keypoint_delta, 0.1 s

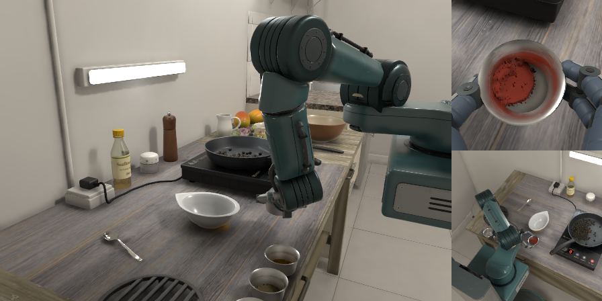R 132 353 744, 3 52 86, 100 0 -3, 55, tips 0 -38 122, 10 33 123, -10 28 123. Camera 426, 0 30 95, 100 -1 0

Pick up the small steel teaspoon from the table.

R494512509527523486497522480t500509499i500492499m500491498
